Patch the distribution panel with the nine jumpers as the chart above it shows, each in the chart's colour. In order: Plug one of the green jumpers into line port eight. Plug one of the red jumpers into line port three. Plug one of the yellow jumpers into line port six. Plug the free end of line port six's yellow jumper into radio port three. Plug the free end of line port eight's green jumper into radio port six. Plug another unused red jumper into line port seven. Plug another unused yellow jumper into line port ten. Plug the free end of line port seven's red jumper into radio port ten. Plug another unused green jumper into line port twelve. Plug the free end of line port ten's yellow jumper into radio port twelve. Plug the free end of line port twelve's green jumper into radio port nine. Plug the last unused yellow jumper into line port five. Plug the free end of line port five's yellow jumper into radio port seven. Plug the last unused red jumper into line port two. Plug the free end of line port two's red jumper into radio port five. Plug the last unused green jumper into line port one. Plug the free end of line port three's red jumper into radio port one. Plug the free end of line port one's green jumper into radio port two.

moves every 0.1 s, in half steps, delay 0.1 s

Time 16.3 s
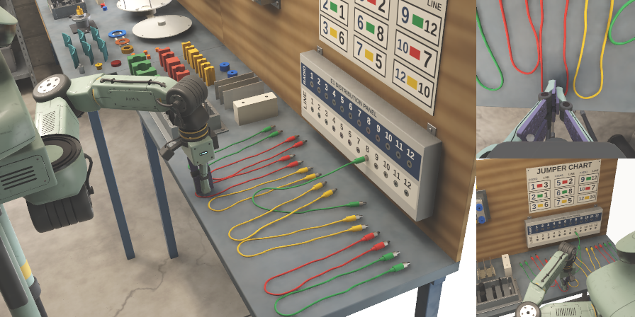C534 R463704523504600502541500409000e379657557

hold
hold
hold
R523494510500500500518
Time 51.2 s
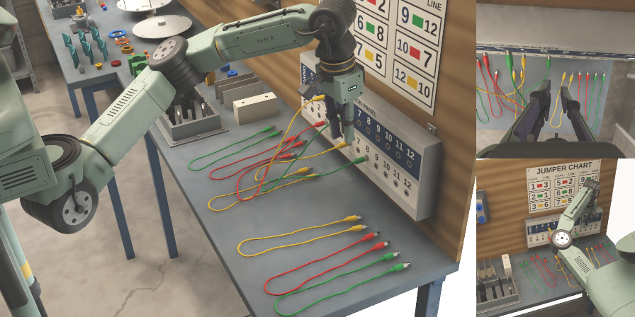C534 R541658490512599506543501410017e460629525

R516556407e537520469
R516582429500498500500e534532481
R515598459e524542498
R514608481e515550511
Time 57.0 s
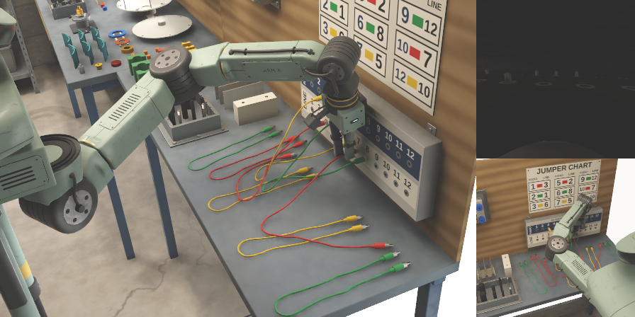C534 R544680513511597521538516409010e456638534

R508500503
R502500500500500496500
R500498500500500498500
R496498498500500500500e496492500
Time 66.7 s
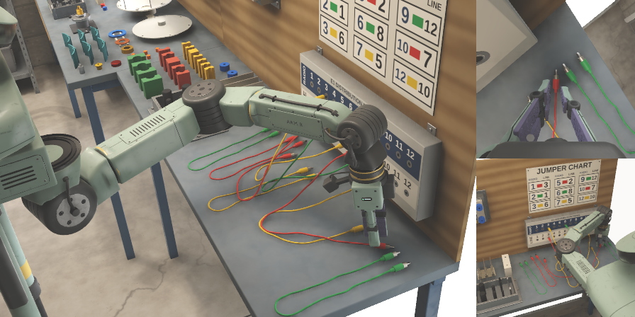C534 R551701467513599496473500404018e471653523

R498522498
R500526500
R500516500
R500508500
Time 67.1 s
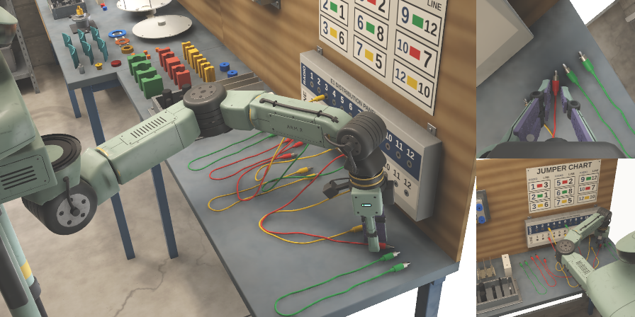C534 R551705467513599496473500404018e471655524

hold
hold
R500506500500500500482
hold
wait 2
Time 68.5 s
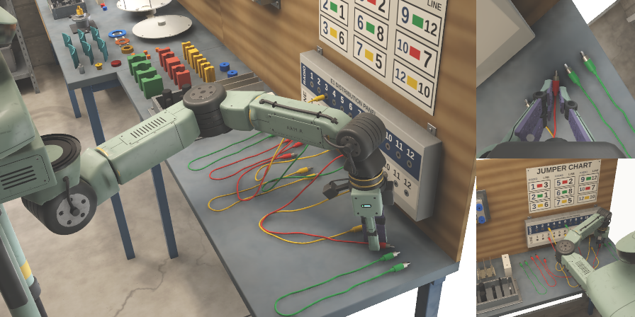C534 R551704467514599496473500404010e471655524

R492396495e497444488
R490392499e495442486
R489390507e491446489
R490398519500498500500e491452491
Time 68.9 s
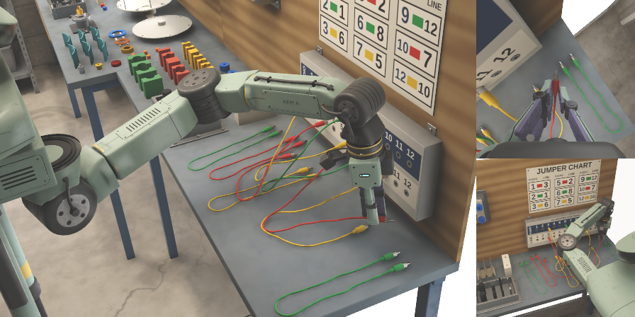C534 R549679468514599496473500404010e470643521

R492418525500486500500e488458495
R494448526500470500500
R498470526500464502500
R498476528500462502500
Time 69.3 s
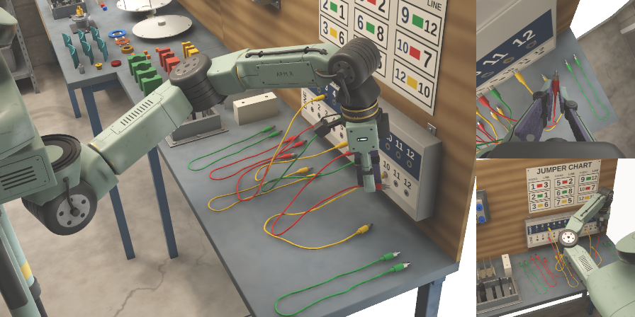C534 R548669473514599498489500401010e468636521

R497478530500460500500
R495480532502460500500
R497482534502462500500e488480503
R497484534500462500500e488480503
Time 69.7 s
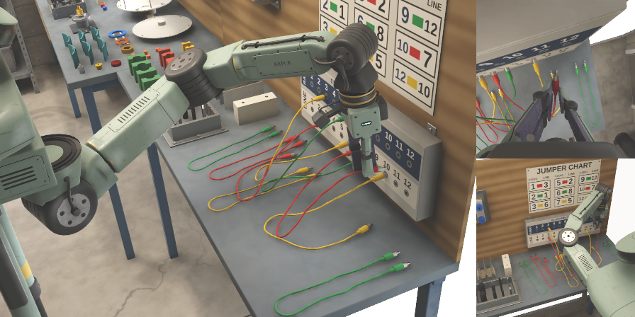C534 R547665479513599502517500401010e466633522

R497486532500462500500e490484503
R501490530500462500500e494490499
R514494527500476500500e505494492
R524496526500490500500e511498487
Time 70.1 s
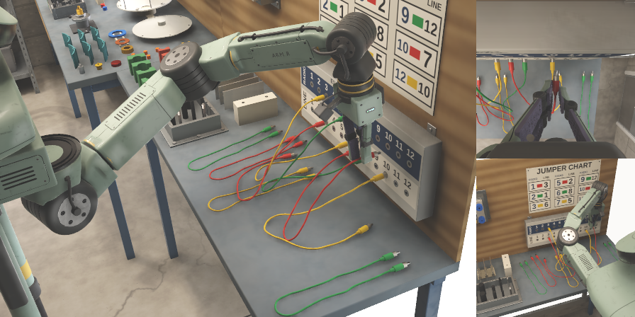C534 R549662486512599505541500409010e464631521

R519498516
R508500505
hold
hold
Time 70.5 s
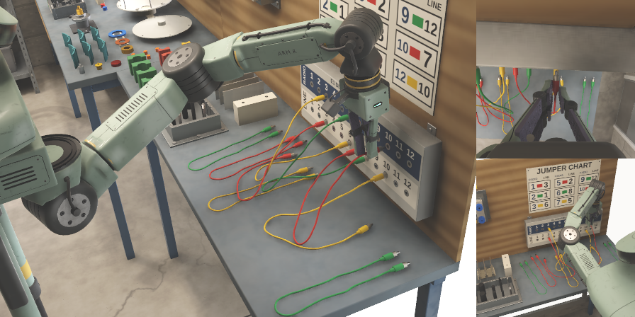C534 R550662487513599505541500409010e465631520

R504498502500500504500
R508498505497500508500
R512500505
R514502505
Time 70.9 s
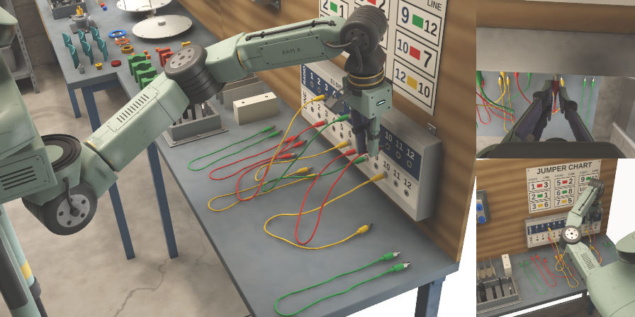C534 R552662488509600504541500409011e467631518

R516500505
R517500507502498496500
R517502507502498494500
R517502507
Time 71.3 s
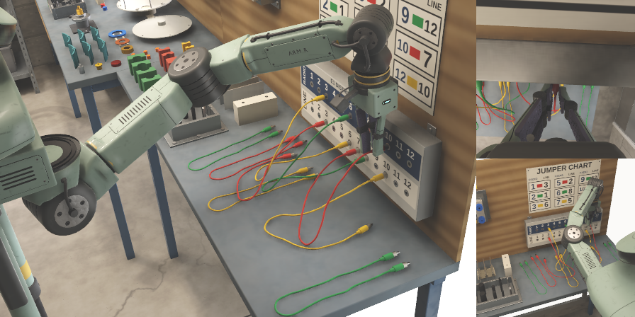C534 R554662489509599505541500409010e469632516

R513502507501500494500
hold
R510500505500500496500
R504500502500498498500
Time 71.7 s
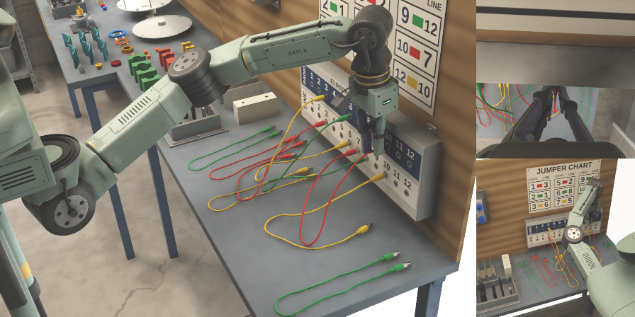C534 R554662489509599504541500409010e469632516

R500500500500498498500
R496498500500500500500
hold
hold
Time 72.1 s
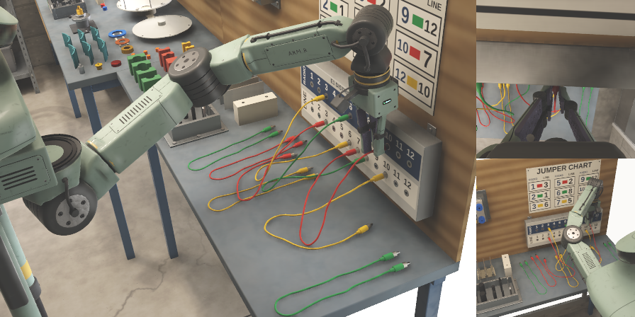C534 R554662489509599504541500409010e469632517

R498498500500498500510
R498498500500498500507
hold
hold
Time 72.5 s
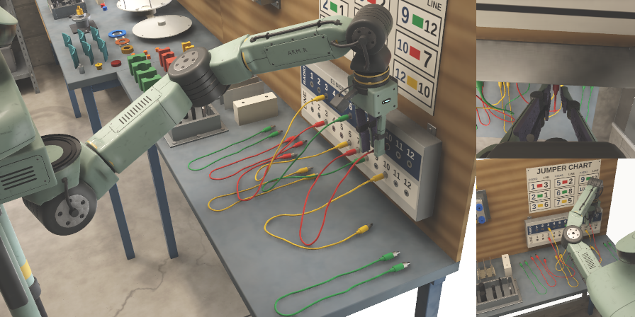C534 R554662489509599504542500409018e469632517

R498498496
R488482477500502500500
R478468452
R480474422502502498500e504478476
R490496403502504496500e515486467
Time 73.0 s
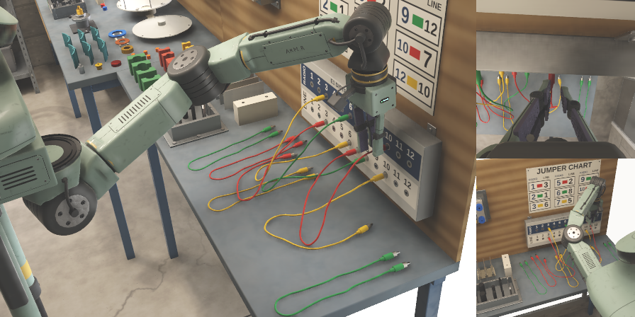C534 R551658482510599504541500409018e469629514

R499522398502504496500e519500467
R500542404500504496500e522512472
R502566424e521524484
R505586444500502498500e520536496
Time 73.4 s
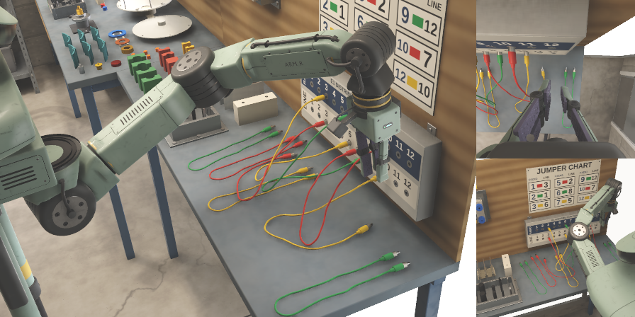C534 R550663462513599505539500408018e473631508

R508598473e517544507
R509604489e513548515
R510604501e511552517
R510602503e509548515
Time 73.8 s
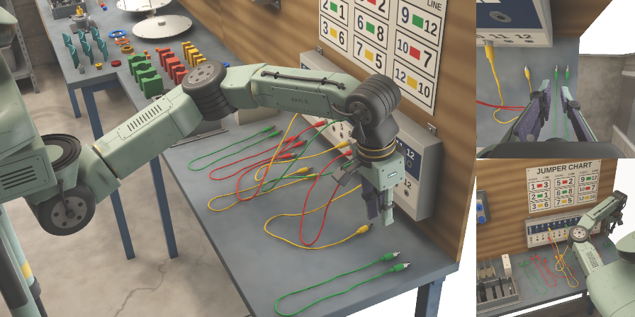C534 R552686456513599506538500408018e476640510

R508590505e505542514
R506570504e505536510
R502540502e501518506
Re500504502
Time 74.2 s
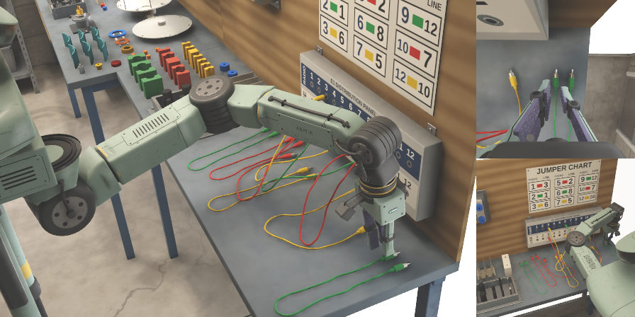C534 R553701457513599506538500408018e477647512

hold
hold
R500512500
R500522500
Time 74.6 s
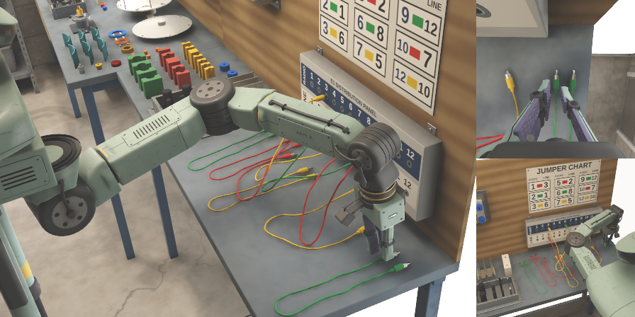C534 R553701457513599506538500408018e477648513

R500524500
R500516500
hold
hold
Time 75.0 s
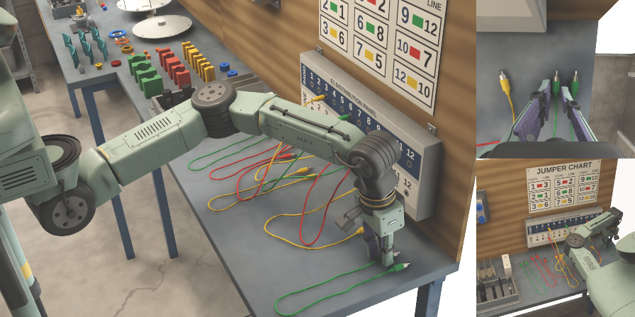C534 R553705457513599505538500408017e477649513

R500504498500500502482
hold
hold
R500504500
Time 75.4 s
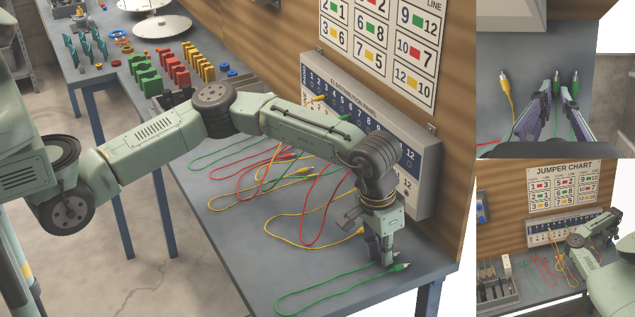C534 R553705457512599506538500408011e477649513

hold
hold
hold
hold
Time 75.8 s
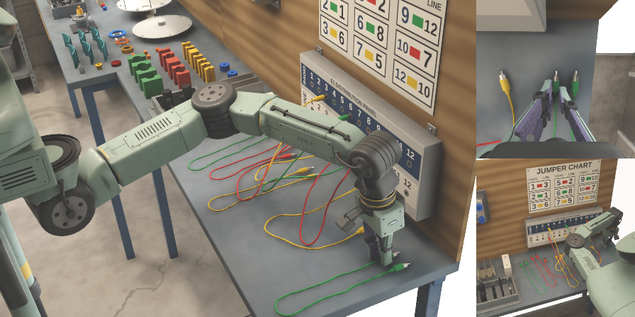C534 R553705457513599505538500408010e477650513

R498468498
R498434500
R497406512e488452497
R496406528e484450503
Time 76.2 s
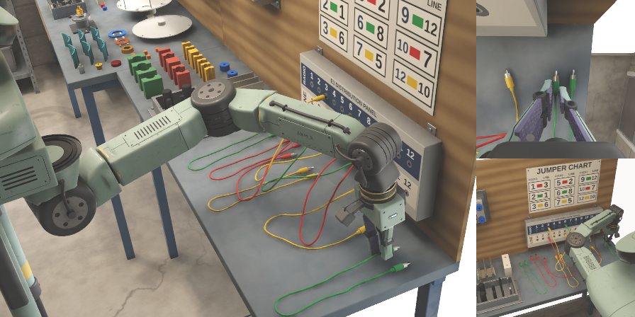C534 R553697457513599505538500408010e476644512

R502416552500498502500e481460510
R510434567498496504500e483474513
R521462560
R527484536
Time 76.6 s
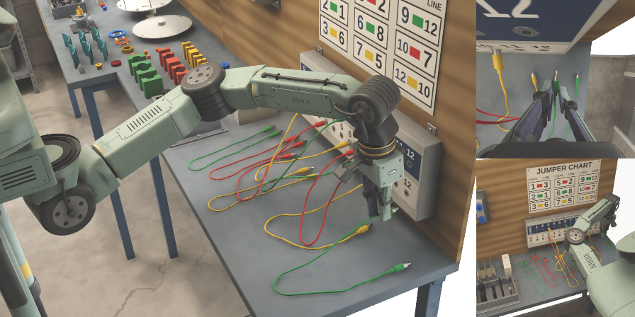C534 R554681468511599504540499408010e473638514

R521496514
hold
hold
hold
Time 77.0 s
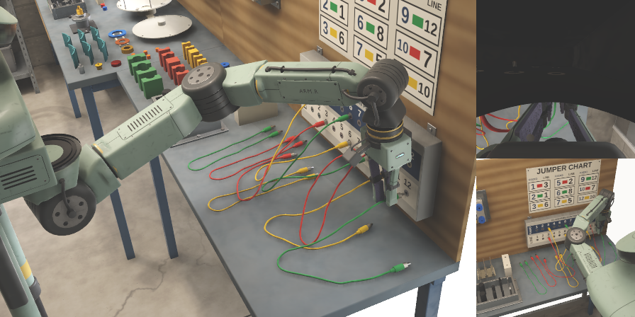C534 R557680471511599505540500408010e474638512

R504502502
R508502505
R510502505
R512500505502500498500
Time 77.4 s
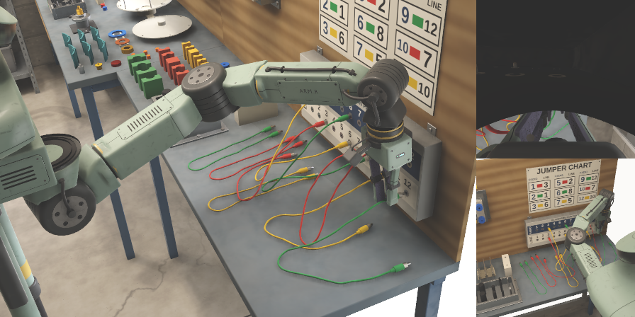C534 R558680472511599505540500408010e475639512

R514500505505500492500
R515502507505500484500
R517502507505500484500
R519500510
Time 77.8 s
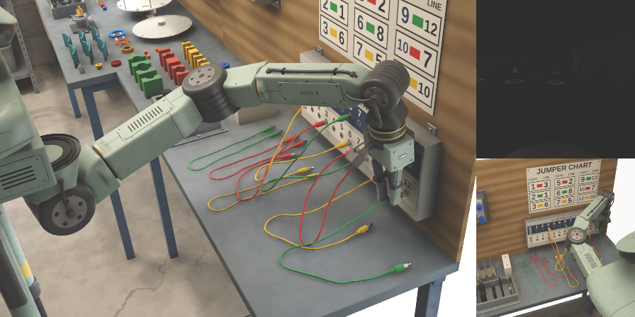C534 R560680472516599507539500408010e474639513

R519500510
R513500507
R508500505
R502500502500500496500
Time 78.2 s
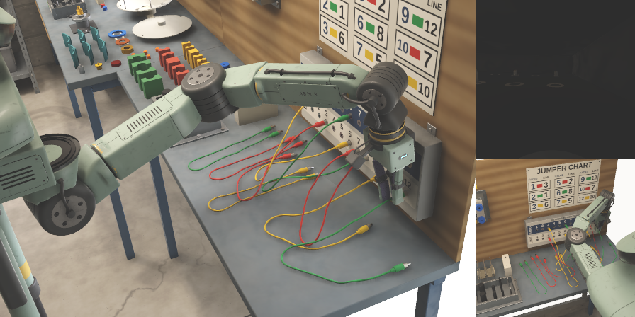C534 R561680472516598507539500408010e474639513

R498498502500500498500
R496498500
R496498500500498500500
hold
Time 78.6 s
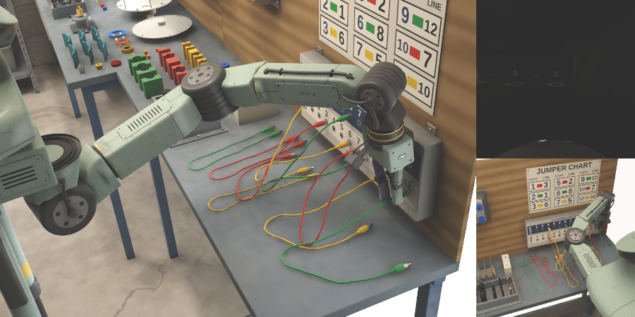C534 R560680472517598507539500408010e474639513

hold
R496498500500500502510
R496498500500500502507
hold
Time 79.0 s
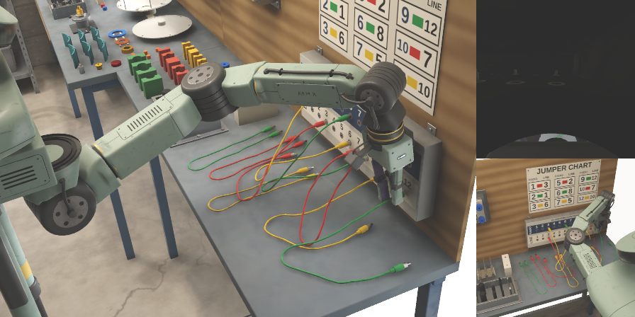C534 R560680472517598507540500408018e474639513

hold
R494482498
R484450495e490470495
R479422492e485456491
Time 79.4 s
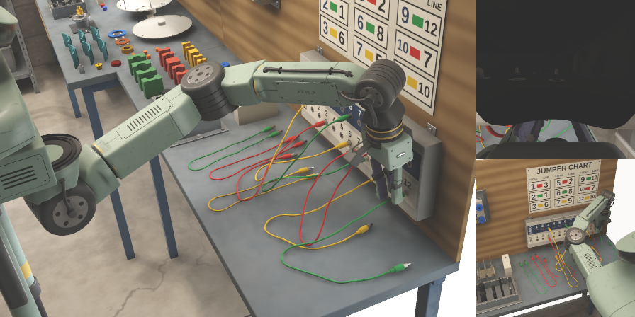C534 R558674472517598507540500408018e473636513

R477416490e487456487
R468424495e484462497
R453440506500502504500e475470514
R444476519498502506500e469486536
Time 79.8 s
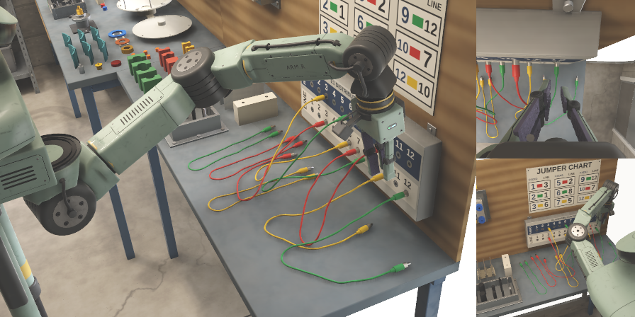C534 R552660471516598507539500408018e469628513

R446528526498502506500
R464574525498502506500
R487596515
R503604506e502546526
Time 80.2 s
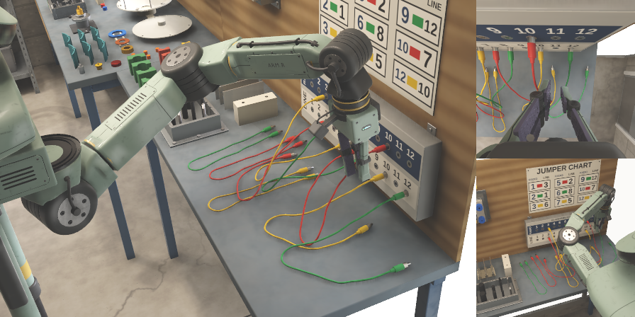C534 R544674476513599505538500407018e465634523

R510606505e504542518
R508600505500496500500
R506592504500490500500
R503578506500482500500
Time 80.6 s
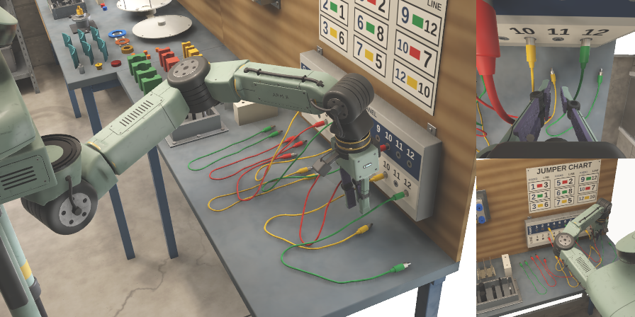C534 R546692477513599506541500409018e466643527

R499564508500472500500
R497544508500472500500e500510504
R498520504e500498500
R500502500500496500500e500500500
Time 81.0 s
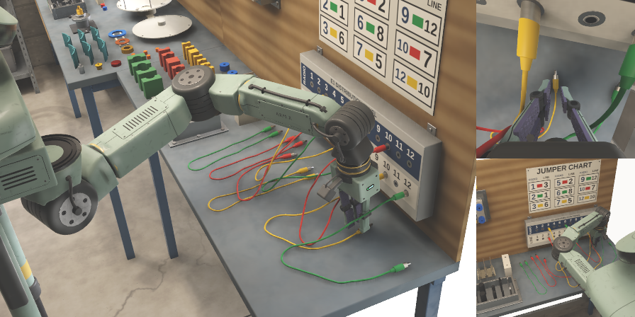C534 R545701478511599508555500416018e466646527

Re500502500
R500500500
hold
R500506500
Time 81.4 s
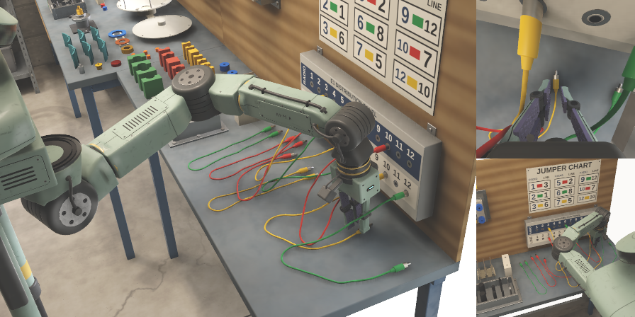C534 R545701478511599508555500416018e466646527

R500516500
R500524498
R500522500
R500514500
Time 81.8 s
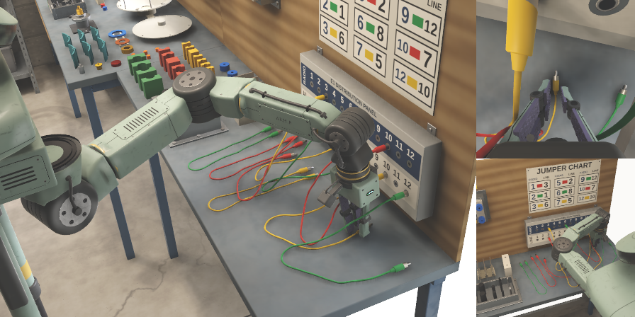C534 R545705477512599508555500416018e467648528

hold
hold
R500504500500500500482
hold
hold
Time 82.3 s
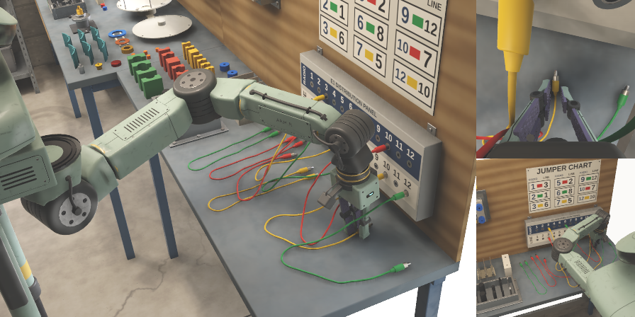C534 R545705478511599508555500416015e467649528

hold
hold
hold
hold
